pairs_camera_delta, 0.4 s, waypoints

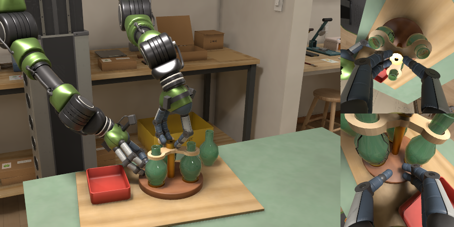R -69 146 1075, 71 69 -11, -24 9 -97, 20, tips 0 -19 145, 12 18 147, -12 18 146. L 4 70 1024, -9 91 41, 76 33 -56, 20, tips 0 19 145, 12 -18 146, -12 -18 146. Base. Camera 561, 1 -94 -35

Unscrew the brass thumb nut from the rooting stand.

R: position x=-2 y=+6 z=+4 rotation rx=+0.3 ry=-0.3 rz=+1.1 grip=+8 thumb thumb_x=+0 thumb_y=-8 thumb_z=+1 index index_x=+0 index_y=+0 index_z=+0 middle middle_x=+0 middle_y=+0 middle_z=+0 | L: position x=+0 y=+0 z=+2 rotation rx=+0.7 ry=-41.9 rz=-15.6 grip=-15 thumb thumb_x=+0 thumb_y=-15 thumb_z=-6 index index_x=+0 index_y=+9 index_z=-3 middle middle_x=+0 middle_y=+11 middle_z=-4 | base forward=+0 left=-1 turn_left=+0.0
